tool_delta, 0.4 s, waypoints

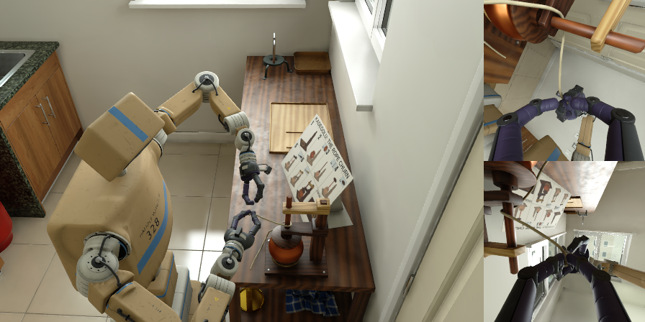R 3 1005 892, 33 8 94, -94 0 34, 0, tips 0 -6 147, 0 9 148. L 17 999 932, 12 47 -87, 48 -80 -36, 15, tips 0 16 130, 0 -15 131. Base. Camera 1273, -2 65 76, 100 3 0

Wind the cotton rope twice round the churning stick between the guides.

R500500500t500511495i500483492 L505492539500500498495t500497499i500504498 B500500500
